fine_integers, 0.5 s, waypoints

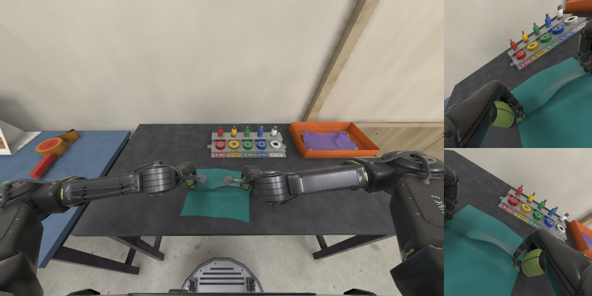R 387 -78 891, 1 15 -99, 100 -5 0, 0, tips 15 41 123, 17 55 124, 7 45 63, -10 43 56, -22 42 51. L 400 106 892, -1 -15 -99, -100 6 0, 0, tips 15 -38 125, 17 -51 125, 6 -43 73, -10 -40 65, -21 -39 59. Base. Head 0 46. Camera 103 0 1396, 69 0 -72, 0 -100 0
38731,-7845,89110,-21905,-20927,-1694,0,1472,4109,12289,1684,5527,12415,685,4458,6320,-988,4322,5591,-2196,4155,5094,40030,10560,89170,20743,-22036,1552,0,1465,-3815,12472,1663,-5128,12540,646,-4349,7289,-980,-4049,6492,-2110,-3872,5899,0,0,0,-6,8011

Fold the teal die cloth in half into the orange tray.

38719,-7827,89387,-21904,-20928,-1692,0,1575,4562,12123,1758,4971,12220,682,4466,6321,-998,4275,5641,-2160,4134,5091,40021,10576,89462,20740,-22040,1541,0,1559,-4500,12294,1773,-4534,12397,643,-4371,7097,-984,-4058,6276,-2067,-3874,5721,-3,-12,0,-8,8010
